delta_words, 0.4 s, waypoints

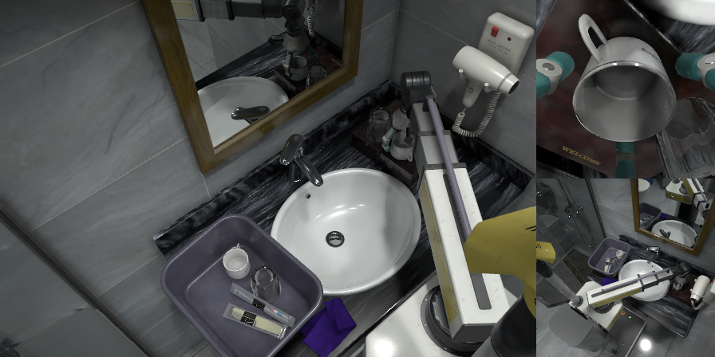R 323 1140 963, 0 100 0, -77 0 64, 88, tips 0 -53 146, 44 26 146, -44 25 146. Camera 1256, -8 80 60, 100 9 0

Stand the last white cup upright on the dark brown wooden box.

R up 9 open 5t500499501i503501500m497501500
